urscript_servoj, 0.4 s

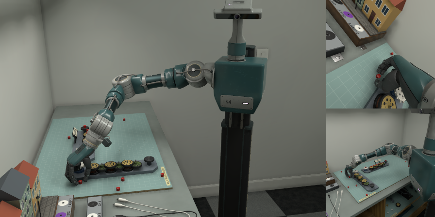R joints 31 77 -45 94 43 -58 66, 518 -499 24, 0 0 -100, 77 -63 0, 21, tips 15 29 124, 24 64 125, 7 65 125, -10 40 66, -21 39 59. Torso joints 682. Base. Camera 1489 213 702, -89 -34 -32, -35 94 -1
servoj([0.5458, 1.3505, -0.7912, 1.6464, 0.7559, -1.0164, 1.1573])
rq_move(199)
set_thumb([0.015, 0.029, 0.124])
set_index([0.024, 0.064, 0.125])
set_middle([0.007, 0.065, 0.125])
set_ring([-0.010, 0.040, 0.066])
set_little([-0.021, 0.039, 0.059])
set_torso([0.682])
set_base([0.000, 0.000, 0.0000])

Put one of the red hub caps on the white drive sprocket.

rq_move(232)
set_thumb([0.015, 0.034, 0.125])
set_index([0.024, 0.057, 0.126])
set_middle([0.006, 0.056, 0.126])
set_ring([-0.010, 0.041, 0.066])
set_base([0.000, 0.000, 0.0001])
